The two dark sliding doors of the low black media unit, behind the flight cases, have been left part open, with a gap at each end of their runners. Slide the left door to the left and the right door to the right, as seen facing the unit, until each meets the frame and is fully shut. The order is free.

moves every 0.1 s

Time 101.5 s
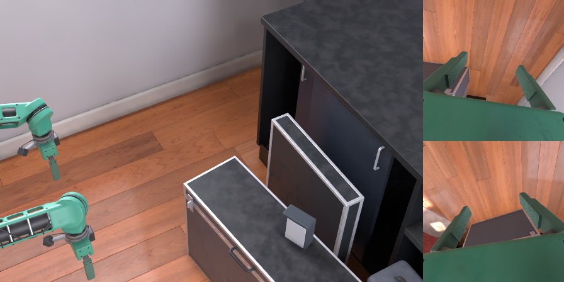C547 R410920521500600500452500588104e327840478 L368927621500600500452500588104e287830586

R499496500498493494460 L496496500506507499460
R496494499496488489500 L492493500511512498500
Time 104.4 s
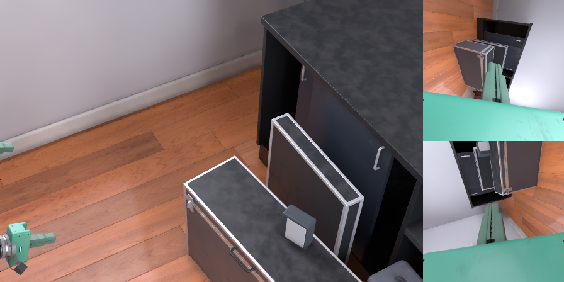C547 R397894527582534545477593471000e274843444 L349894615581538544539408505000e213843555

B522497500
B527496500
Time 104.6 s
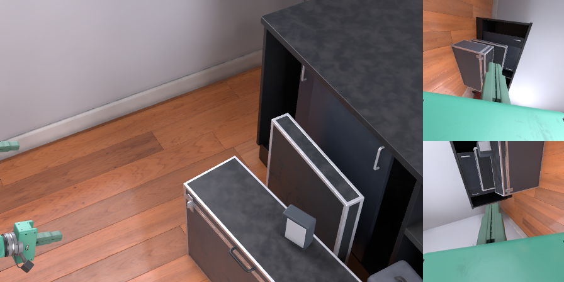C547 R402894529583534545477593471000e278843446 L354894617581537544539408505000e218843557

B532495500
B536494500
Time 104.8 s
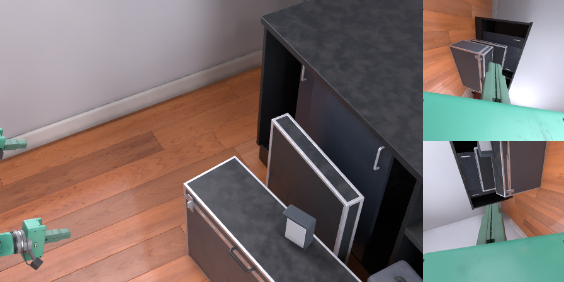C547 R408894531583534545477593471000e284843448 L360894619581537544539408505000e224843559

B541494500
B546493500
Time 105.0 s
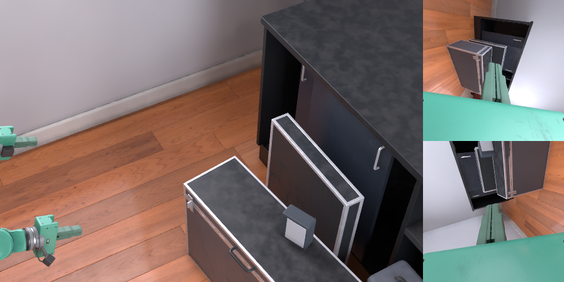C547 R416894534583534545477593471000e293843451 L369894622581537544539408505000e232843562

B550493500
B554492500
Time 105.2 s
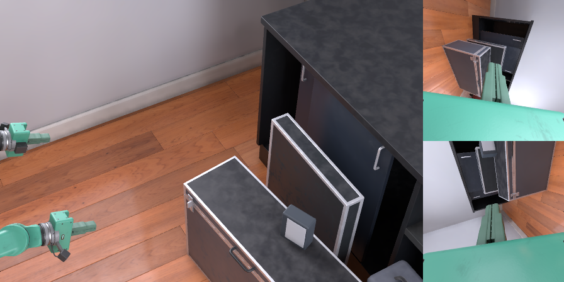C547 R427894538583534545477593471000e303843455 L379894626581537544539408505000e242843566

B557491500
B560491500
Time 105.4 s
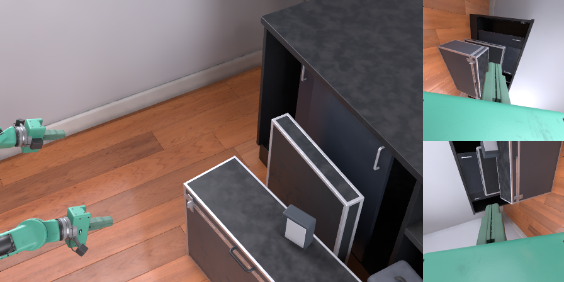C547 R438894542583534545477593471000e314843459 L390894630581537544539408505000e254843570

B564491500
B566490500
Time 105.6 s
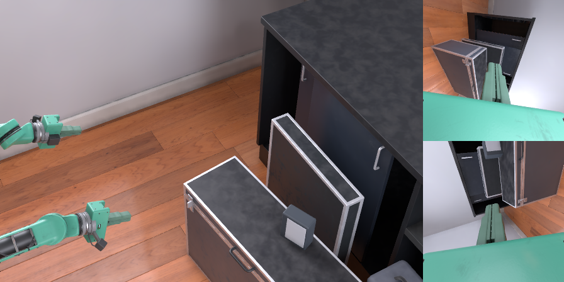C547 R451894547583534545477593471000e328843464 L404894635581537544539408505000e267843575

B568490500
B570489500
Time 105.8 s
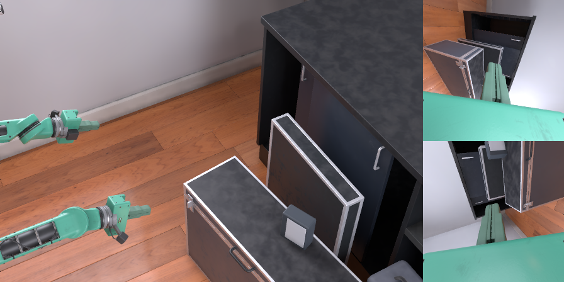C547 R465894552583534545477593471000e341843469 L418894640581537544539408505000e281843581

B572489500
B573489500
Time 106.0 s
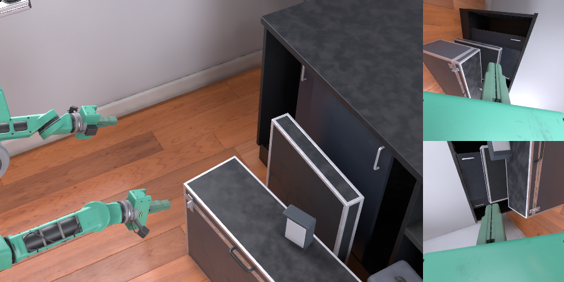C547 R480894557583534545477593471000e356843475 L432894645581537544539408505000e296843586

B574489499
B574489499
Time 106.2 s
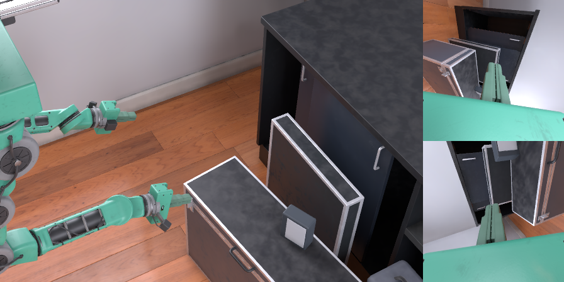C547 R495894563583534545477593471000e371843480 L448894651581537544539408505000e311843592

B574489500
B574489500
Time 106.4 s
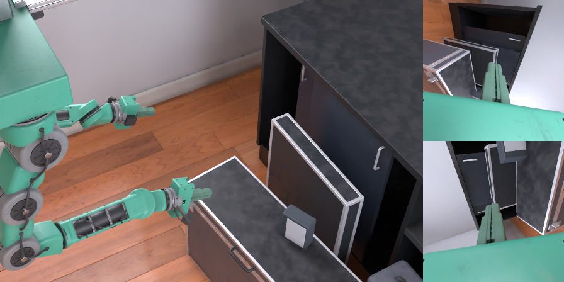C547 R511894569583534545477593471000e386843486 L463894656582537544539408505000e326843597

B573489500
B571489500
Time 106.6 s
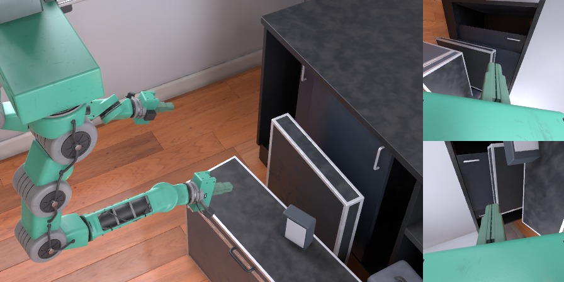C547 R526894574583534545477593472000e401843491 L478894662582537544539408505000e341843603

B570490500
B568490500
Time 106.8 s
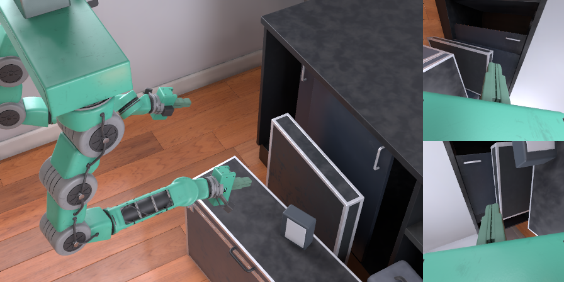C547 R540894579583534545477593471000e416843497 L492894667582537544539408505000e355843608

B566490500
B563491500
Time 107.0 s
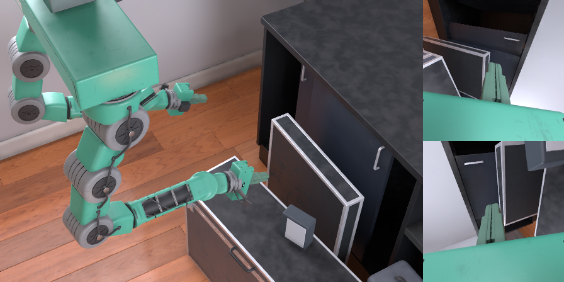C547 R554894585583534545477593471000e430843502 L506894672581537544539408505000e369843613

B559491500
B557491500
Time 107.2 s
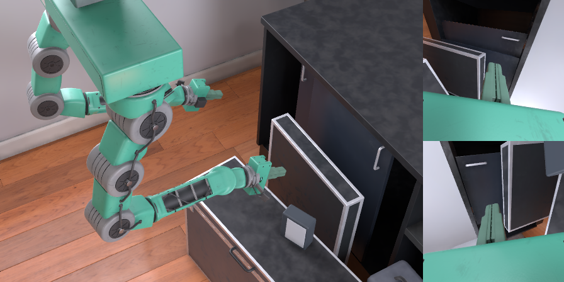C547 R566894589583534545477593471000e442843506 L518894677582537544539408505000e382843618

B553492500
B548493500
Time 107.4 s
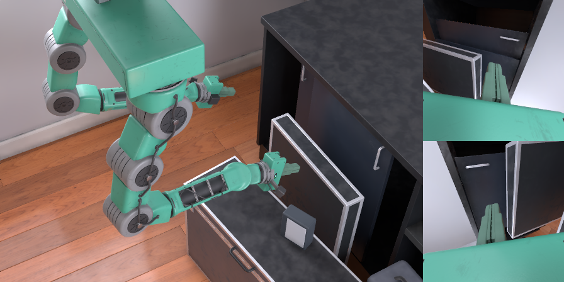C547 R577894593583534545477593471000e453843510 L530894681582537544539408505000e393843622

B544494500
B540494500
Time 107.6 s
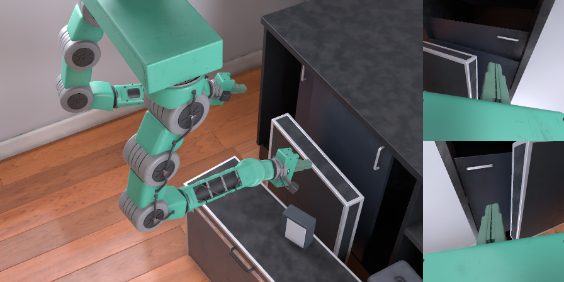C547 R586894597583534545477593471000e462843514 L539894684581537544539408505000e402843625

B534495500
B529496500
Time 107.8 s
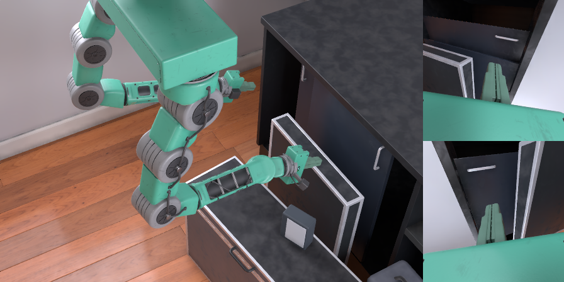C547 R594894599583534545477593471000e469843516 L546894687582537544539408505000e409843628

B525496500
B520497500
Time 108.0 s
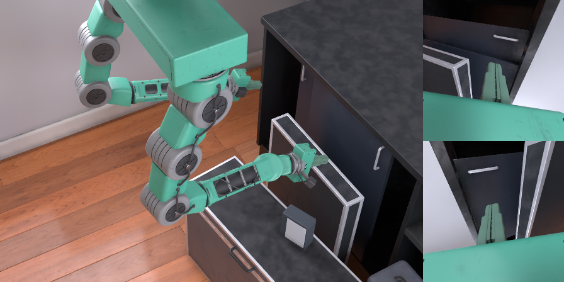C547 R599894601583534545477593471000e475843518 L551894689581537544539408505000e414843630

B514498500
B508499500
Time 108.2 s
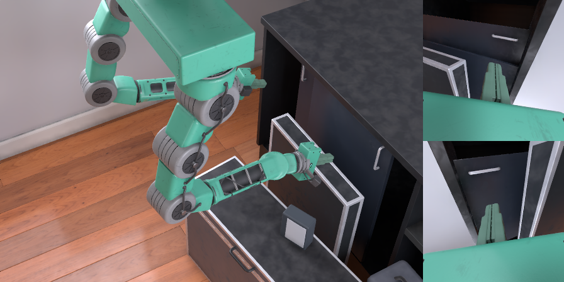C547 R603894602583534545477593471000e478843520 L555894690582537544539408505000e418843631

hold
hold
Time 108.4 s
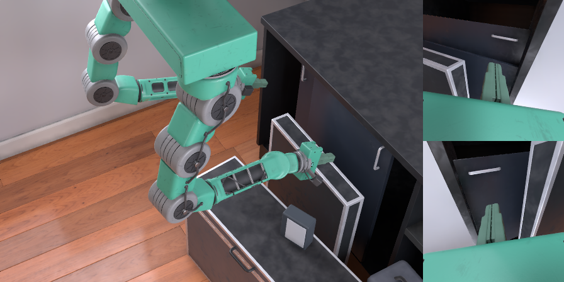C547 R603894603583534545477593471000e479843520 L555894691581537544539408505000e418843631

hold
hold
